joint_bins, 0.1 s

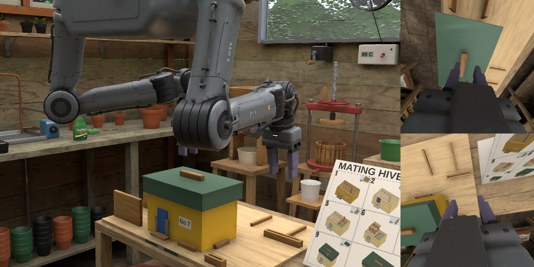R joints -25 4 -4 125 -4 -90 15, 322 -232 1043, 17 -2 -99, -10 -99 0, 50. L joints -9 13 -43 121 14 -106 116, 274 62 1065, 0 -1 -100, 100 -10 0, 33. Torso joints 776. Base. Camera -721 -776 1338, 77 61 -17, 62 -78 1

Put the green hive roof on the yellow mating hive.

128 128 128 128 128 128 128 136 128 128 130 131 128 125 126 137 128 128 128 128
